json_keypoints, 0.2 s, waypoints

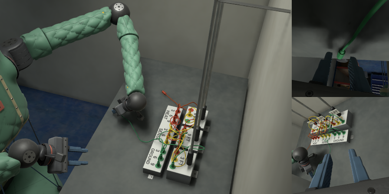R 630 -206 307, 60 58 -55, 31 -81 -50, 31. L 545 305 26, -61 32 -72, -47 -88 0, 30. Base. Camera 1031 -835 1249, -21 71 -68, 95 30 1
{"right": {"points": [557.8, -274.8, 373.5, 622.1, -185.4, 319.5, 637.9, -226.2, 294.3]}, "left": {"points": [618.1, 266.5, 112.9, 533.0, 283.0, 26.1, 556.6, 327.3, 26.0]}, "base": [0.0, 0.0, 0.000]}

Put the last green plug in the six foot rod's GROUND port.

{"right": {"points": [557.6, -274.5, 373.9, 621.8, -185.1, 319.8, 637.6, -225.9, 294.7]}, "left": {"points": [618.4, 267.1, 102.8, 531.6, 284.1, 17.9, 555.0, 328.5, 17.7]}, "base": [-0.1, 0.0, 0.000]}
